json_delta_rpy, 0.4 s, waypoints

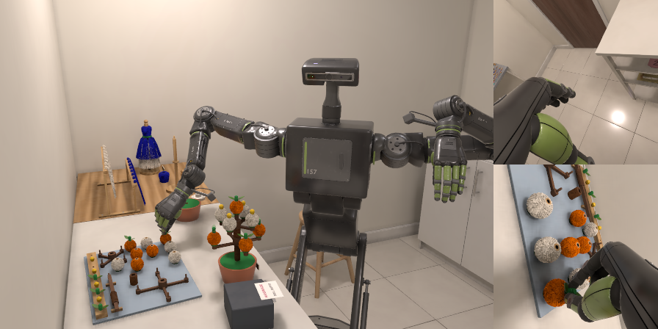R 269 -534 60, 0 -38 -93, 99 -13 5, 0, tips 14 37 124, 16 54 125, 7 45 63, -10 43 56, -22 41 51. L 315 325 330, 0 0 -100, -100 0 0, 96, tips 15 12 123, 21 -106 124, 4 -106 125, -13 -107 122, -28 -104 102. Base. Camera 1459 177 721, -91 -31 -29, -32 95 -1

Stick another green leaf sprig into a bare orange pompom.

{"right": {"position": {"x": 2.2, "y": 1.9, "z": 6.1}, "rotation": {"roll": 0.2, "pitch": 0.1, "yaw": 0.0}, "grip": 0.09, "thumb": {"thumb_x": 0.2, "thumb_y": -10.9, "thumb_z": 0.2}, "index": {"index_x": -1.1, "index_y": 11.5, "index_z": 0.2}, "middle": {"middle_x": 0.0, "middle_y": 0.0, "middle_z": 2.1}, "ring": {"ring_x": -0.2, "ring_y": -0.4, "ring_z": 0.7}, "little": {"little_x": 0.0, "little_y": 0.0, "little_z": 1.0}}, "left": {"position": {"x": 0.0, "y": -0.3, "z": 0.1}, "rotation": {"roll": 0.1, "pitch": 0.1, "yaw": 0.0}}}
